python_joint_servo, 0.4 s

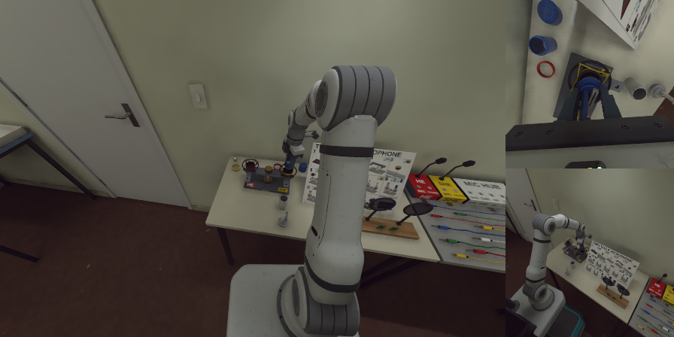R joints 2 28 103 0 48 73, 588 -21 173, 1 0 -100, -97 -25 -1, 31. Torso joints 486. Base. Camera 4 150 739, 69 0 -72, 1 -100 0
arm.servo_j([0.039, 0.493, 1.794, -0.001, 0.846, 1.279])
arm.gripper.move(0.031)
torso.move(0.486)
base.move(0.000, 0.000, 0.000)

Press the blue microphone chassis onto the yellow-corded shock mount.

arm.servo_j([0.040, 0.515, 1.803, -0.001, 0.815, 1.279])
arm.gripper.move(0.022)
